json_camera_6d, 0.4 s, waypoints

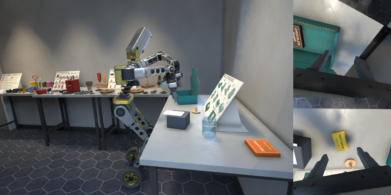R 198 8 1214, 23 95 23, 0 -23 97, 80. L 324 -122 1690, 24 95 22, 4 -23 97, 70. Base. Camera 418, -6 -97 -23
{"right": {"position": [0.198, 0.008, 1.214], "rotation": [-0.974, 0.221, 0.051, -0.002, -0.233, 0.973], "gripper": 0.080}, "left": {"position": [0.324, -0.122, 1.690], "rotation": [-0.971, 0.220, 0.095, 0.042, -0.234, 0.971], "gripper": 0.070}, "base": [0.000, 0.000, 0.000]}

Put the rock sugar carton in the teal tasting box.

{"right": {"position": [0.193, 0.011, 1.204], "rotation": [-0.975, 0.216, 0.051, 0.000, -0.229, 0.974], "gripper": 0.080}, "left": {"position": [0.324, -0.122, 1.690], "rotation": [-0.972, 0.216, 0.095, 0.042, -0.238, 0.970], "gripper": 0.070}, "base": [0.000, 0.000, 0.000]}
